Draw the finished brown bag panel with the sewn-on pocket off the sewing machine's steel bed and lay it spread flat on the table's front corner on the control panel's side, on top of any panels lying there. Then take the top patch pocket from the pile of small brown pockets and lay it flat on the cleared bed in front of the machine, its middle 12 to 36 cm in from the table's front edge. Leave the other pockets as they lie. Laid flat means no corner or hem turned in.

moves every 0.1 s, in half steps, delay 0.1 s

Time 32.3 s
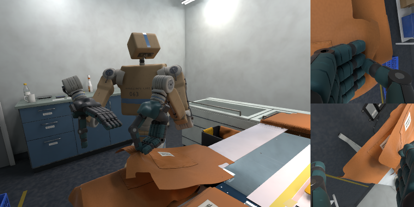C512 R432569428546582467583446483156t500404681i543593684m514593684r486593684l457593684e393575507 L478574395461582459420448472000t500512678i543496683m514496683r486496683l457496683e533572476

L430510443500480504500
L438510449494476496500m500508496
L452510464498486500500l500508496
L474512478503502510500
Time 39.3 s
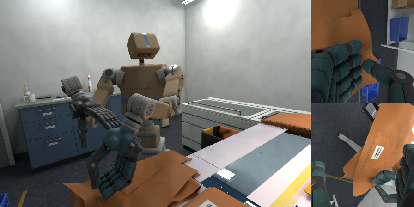C512 R431569428547582467583446483156t500404681i543593684m514593684r486593684l457593684e393575507 L453585363451579463430439462021t500523679i543477684m514477684r486477684l457477684e518549463

Lt500517501m500488500r500488500
hold
hold
hold
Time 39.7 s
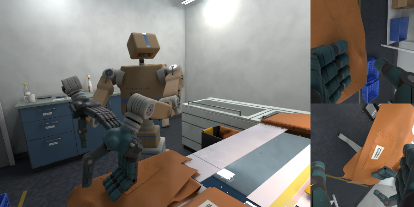C512 R431569428547582467583446483156t500404681i543593684m514593684r486593684l457593684e393575507 L453585363451579463430439462057t500542680i543460684m514460684r486460684l457460684e518549463

Lm500499500r500499500
hold
hold
L504494506
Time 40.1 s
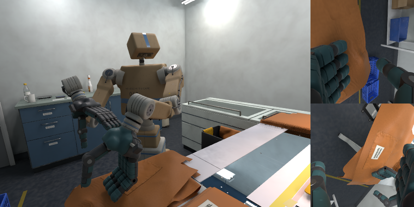C512 R431569428547582467583446483156t500404681i543593684m514593684r486593684l457593684e393575507 L453585363451579463430439462059t500544680i543459683m514459683r486459683l457459683e518549463

hold
L504492506
L504488506
L509468509
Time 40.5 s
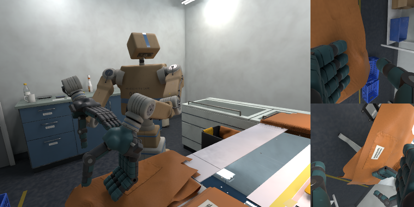C512 R431569428547582467583446483156t500404681i543593684m514593684r486593684l457593684e393575507 L454584364451579463430439462059t500544680i543459683m514459683r486459683l457459683e518550463

L515444513
L521424516500502500500
L523420518498506498500
L531434512496512494500
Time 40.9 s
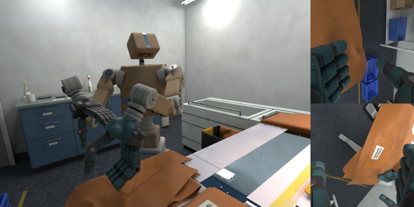C512 R431569428547582467583446483156t500404681i543593684m514593684r486593684l457593684e393575507 L457573366451579463430439463060t500544680i543459683m514459683r486459683l457459683e521548462

L538460507495522490500
L540482501493528485500
L542488499491532483500
L544492499491532483500
